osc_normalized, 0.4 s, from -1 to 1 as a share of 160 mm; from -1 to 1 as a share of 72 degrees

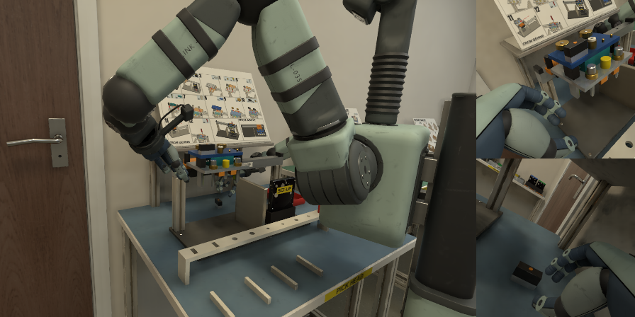R 586 -136 44, -8 49 -87, 59 72 36, 28, tips 13 19 105, 20 59 105, 5 60 105, -9 34 55. L 376 265 235, -29 -49 -82, -87 50 1, 24, tips 12 -21 104, 19 -58 105, 5 -58 105, -8 -34 55. Base. Camera -64 651 401, 59 -78 -21, -79 -61 5

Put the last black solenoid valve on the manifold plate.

[0.006, 0.114, 0.000, -0.007, 0.014, 0.043, 0.32, 0.000, 0.000, 0.000, 0.000, 0.000, 0.000, 0.000, 0.000, 0.000, 0.000, 0.000, 0.000, -0.001, 0.002, 0.000, 0.000, 0.000, 0.000, 0.41, 0.000, 0.000, 0.000, 0.000, 0.000, 0.000, 0.000, 0.000, 0.000, 0.000, 0.000, 0.000, 0.000, 0.000, 0.000]
